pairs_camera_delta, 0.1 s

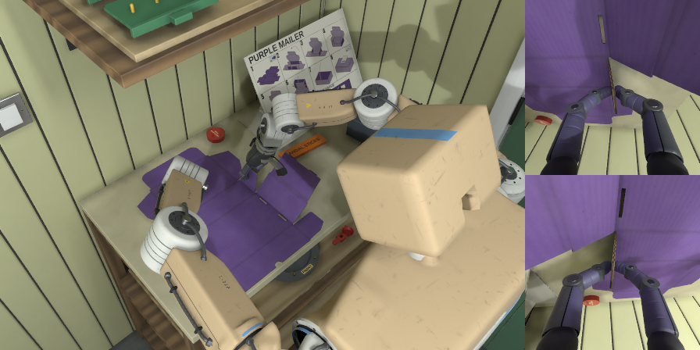R -37 -1 1362, -31 50 81, -72 44 -54, 0, tips 0 -8 146, 0 8 146. L -215 120 1253, -15 39 91, -76 54 -36, 0, tips 0 8 146, 0 -7 147. Base. Camera 1053, 0 -67 -74

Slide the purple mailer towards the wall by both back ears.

R: position x=+0 y=+0 z=+0 grip=+2 thumb thumb_x=+0 thumb_y=-3 thumb_z=+0 index index_x=+0 index_y=+2 index_z=+0 | L: position x=+0 y=+0 z=+0 grip=+2 thumb thumb_x=+0 thumb_y=+3 thumb_z=+0 index index_x=+0 index_y=-2 index_z=+0 | base forward=+0 left=+0 turn_left=+0.0
